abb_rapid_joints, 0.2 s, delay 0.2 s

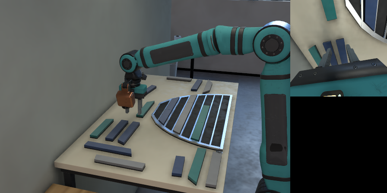R joints 3 3 106 0 71 -100, 675 -30 872, 0 -1 -100, -99 -14 0, 46. Camera 70 1096 1449, 41 -84 -37, -90 -44 -1
MoveAbsJ [2.6,3.1,105.6,-0.3,71.0,-100.5], vmax, fine, tool0;
g_MoveTo 46.0;

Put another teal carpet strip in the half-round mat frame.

MoveAbsJ [-3.7,11.8,96.9,0.2,71.1,-93.8], vmax, fine, tool0;
